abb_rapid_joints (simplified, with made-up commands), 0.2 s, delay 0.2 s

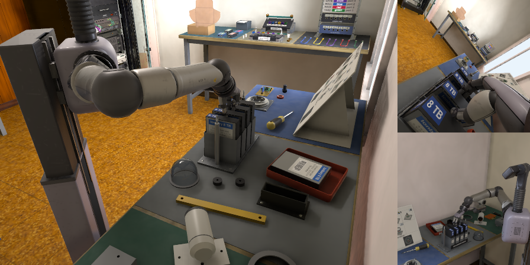R joints 134 73 45 121 -72 -39 -14, 450 -146 155, 6 8 -99, 62 78 10, 29, tips 12 19 105, 20 60 105, 5 62 105, -8 34 55. Torso joints 783. Base. Camera 217 -936 554, 15 85 -50, 98 -19 -3
MoveAbsJ [133.9,72.6,44.5,121.2,-71.6,-39.1,-13.8], v10, fine, tool0;
g_MoveTo 29.3;
Set_thumb [12.1,19.0,104.6];
Set_index [20.1,59.8,105.3];
Set_middle [4.9,62.1,104.7];
Set_ring [-8.3,34.1,54.6];
Set_torso [782.6];
Set_base [0.0,0.0,0.0];

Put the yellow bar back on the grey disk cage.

MoveAbsJ [139.4,79.0,46.9,117.2,-64.7,-52.0,-23.0], v200, fine, tool0;
g_MoveTo 37.2;
Set_thumb [13.0,14.2,104.7];
Set_index [20.2,64.0,105.2];
Set_middle [4.8,64.1,105.1];
Set_ring [-8.3,34.2,54.7];
Set_base [0.1,-0.1,0.0];
